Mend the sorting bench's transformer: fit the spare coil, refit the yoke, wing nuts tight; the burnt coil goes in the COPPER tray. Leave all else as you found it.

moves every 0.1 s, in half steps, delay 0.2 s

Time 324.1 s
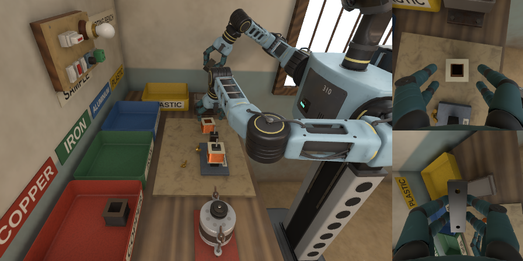C536 R521580493454586520582550473023t518481630i519520631m481520631r481481631e602563524 L520618442494591540599500515070t519543631i519456631m481456631r481545631e545573346

L499550512t500495500i500505500m500505500r500495500
L501536512t500495500i500505500m500505500r500495500
L502520506t500495500i500505500m500505500r500495500
Lt500495500i500505500m500505500r500495500
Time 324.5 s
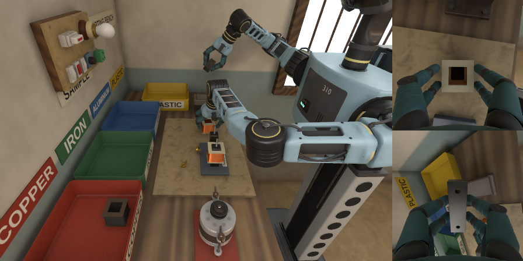C536 R521580493454586520582550473023t518481630i519520631m481520631r481481631e602563524 L519629444494591540599500515058t519536631i519461631m481461631r481539631e546578348

Lt500499500i500505500m500505500r500495500
Lt500501500i500501500m500505500r500495500
Lm500500499r500495500
Lt500497500i500504500m500504500
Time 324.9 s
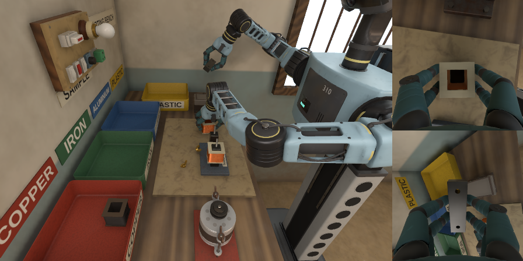C536 R521580493454586520582550473023t518481630i519520631m481520631r481481631e602563524 L519630445494591541599500515051t519533631i519465631m481465631r481534631e546579349

Lt500490499i500514498m500513498r500487498
Lt500485497i500523495m500523495r500478494
Rt501525490i500458472m500458471 L502496498t500484496i500525493m500525493r500475493
L502492498i500524494m500524494
L502480496i500524494
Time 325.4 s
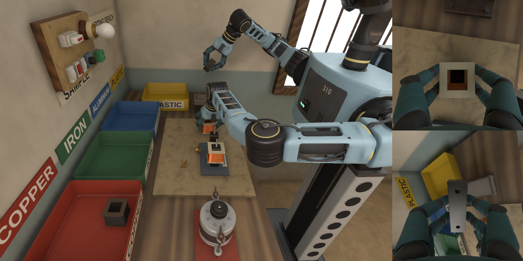C536 R521580493454586520582550473023t518481630i519520631m481520631r481481631e602563524 L519631445494591541599500515048t519531631i519467631m481467631r481532631e546579349

L504462492500500500500
L505438482
L506414470500502500500
L506390454500506500500
